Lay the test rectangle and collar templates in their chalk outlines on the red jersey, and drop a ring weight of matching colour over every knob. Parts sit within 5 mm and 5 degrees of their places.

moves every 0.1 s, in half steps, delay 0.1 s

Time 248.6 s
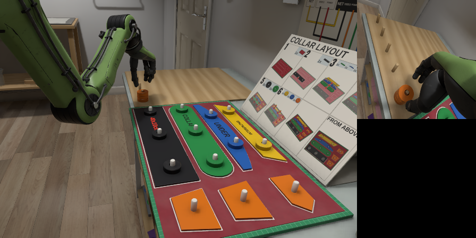C526 R470575478500600500552500586048t515515624i524578625m506578625r490540565e443562395

R500538506500498500500
R500538503500498500500
R500532500
R499522499
R500510500500500500500
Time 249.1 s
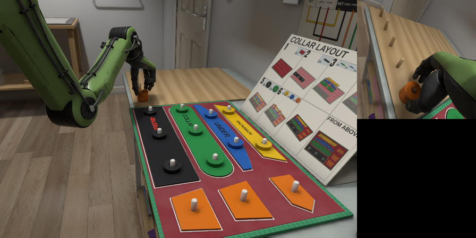C526 R470584479500600500550500587048t515515624i524578625m506578625r490540565e441563392

hold
hold
hold
Rt500505500i500495500m500495500
hold
Rt500505500i500495500m500495500
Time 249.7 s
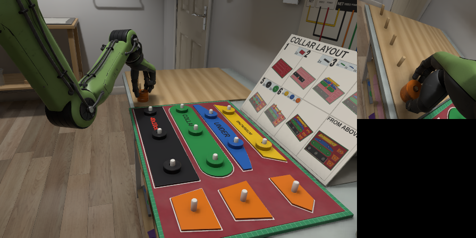C526 R470586479500600500550500587044t515517625i524576625m506576625r490540565e441564392

Rt500505500i500495500m500495500
Ri500495500m500495500
Rt500499500i500495500m500498500
Rt501503499i499499499
Rt501508498i499498499m500497498r500500499
Rt501514497i499497499m500496498r500500497
